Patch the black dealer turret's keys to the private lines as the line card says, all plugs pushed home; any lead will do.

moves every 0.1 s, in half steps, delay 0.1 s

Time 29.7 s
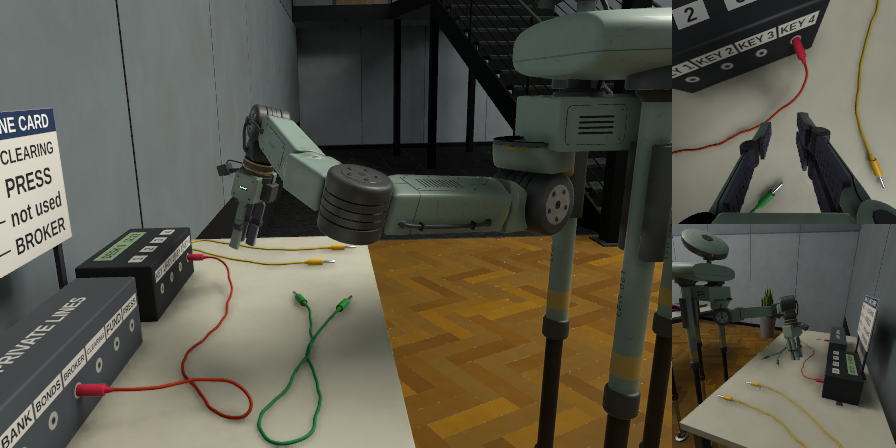C515 R450577519471595512539500592032e505542435

R573506436500538497500
R573512436498536499500
R572524437498536499500
R572536437500536497500
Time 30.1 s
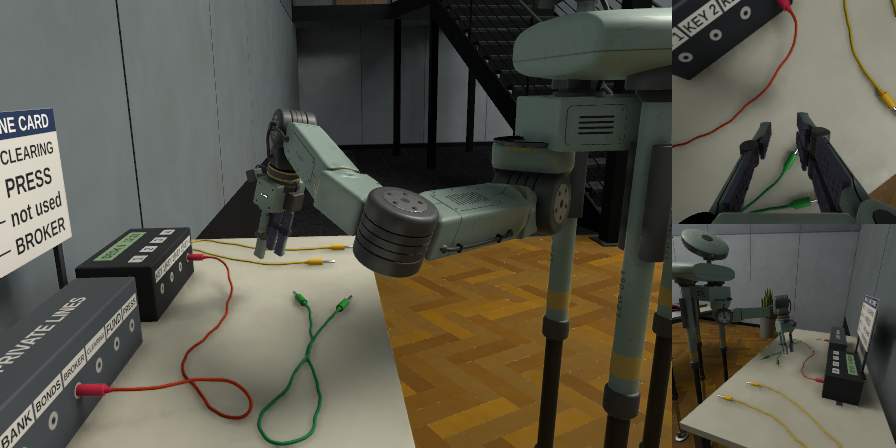C515 R466578505475595519563501578032e517547418

R571542439500536497500
R567542444500534497500
R552534455500526497500
R533520473500516497500
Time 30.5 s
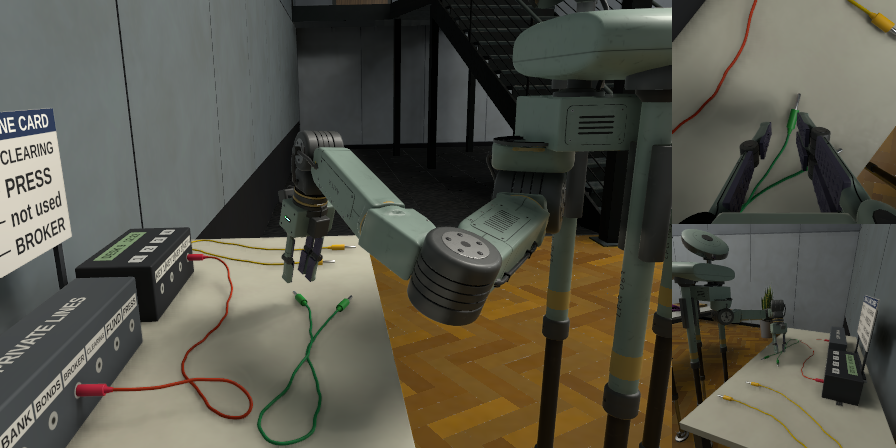C515 R481587492481595525580501560032e534558405

R516510487498508499500
hold
hold
hold
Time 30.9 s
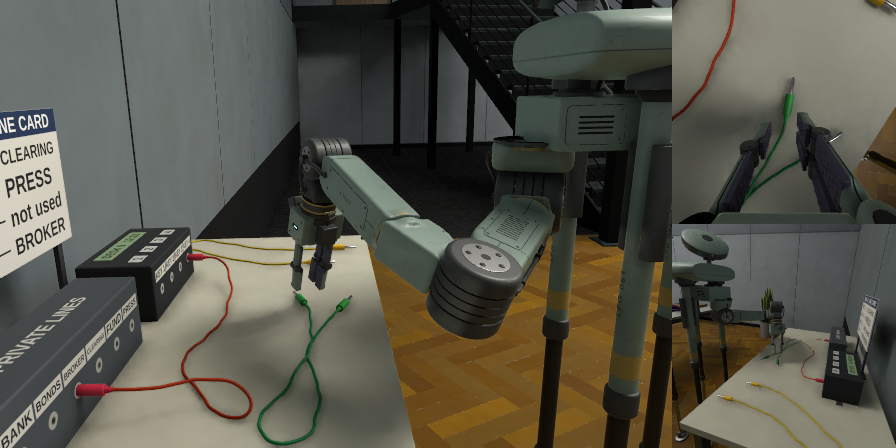C515 R484589490483595525583501555032e539561402

R496506505501506498500
R494514511501514498500
R490524518500522500500
R489532522500526500500
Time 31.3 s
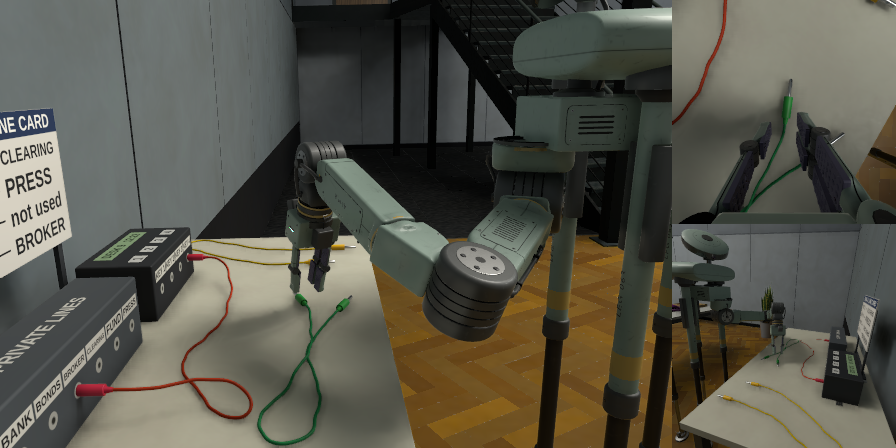C515 R483591491485595527587500549032e538562402

R489536522500520500500e483528514
R492532519500510500500
R497524510
R499516504
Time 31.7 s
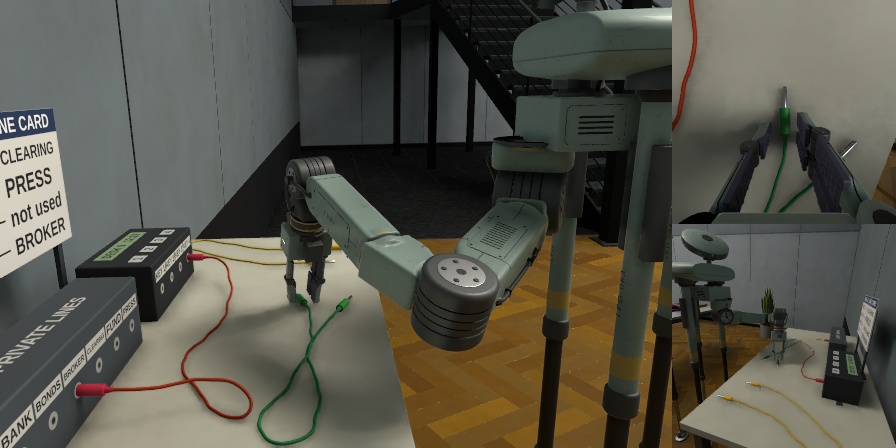C515 R481598496489595528593500538032e534567406

R500508500
hold
R500502500500500500468
hold
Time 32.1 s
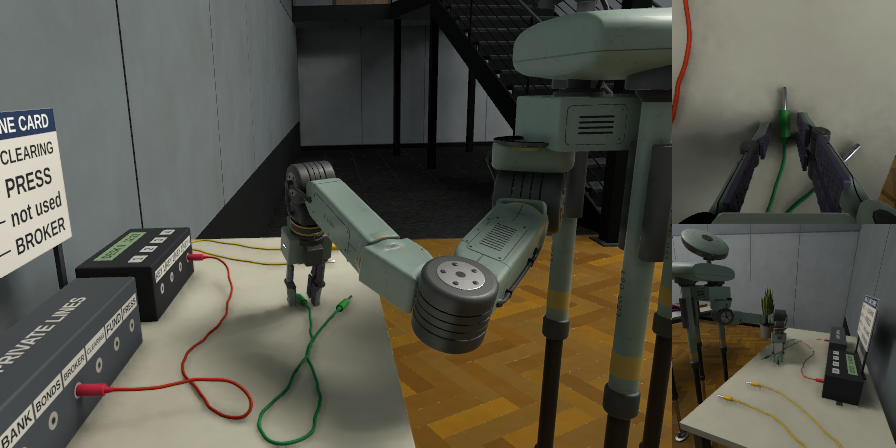C515 R481599496489595529592499538032e534568406

hold
hold
hold
hold
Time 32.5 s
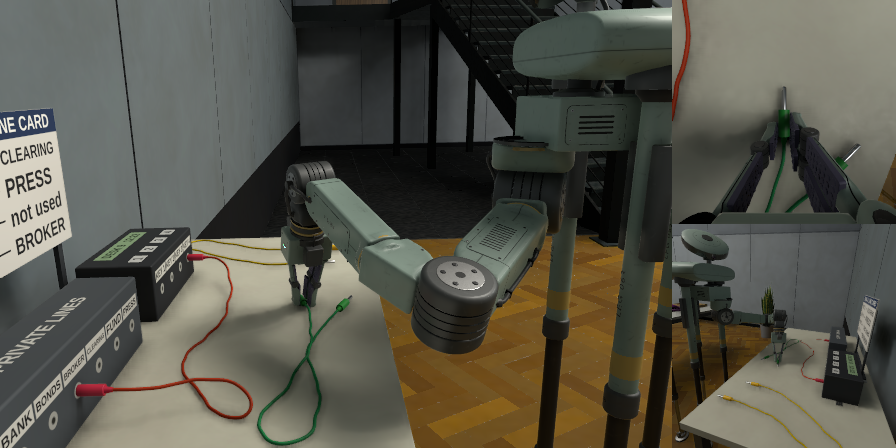C515 R481599496489595529592499538014e534568406

hold
hold
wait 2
R498492499500498500500
R497482495500492500500
